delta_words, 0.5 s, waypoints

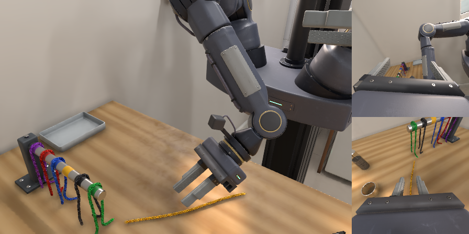R 15 457 444, -76 57 -32, -39 0 92, 32. L 213 126 464, -88 7 47, 45 44 78, 110. Camera 1313, 0 52 85, 100 0 0

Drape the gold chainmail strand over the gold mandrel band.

R left 25 down 40 near 10 ccw 1 L right 0 tipaway 0
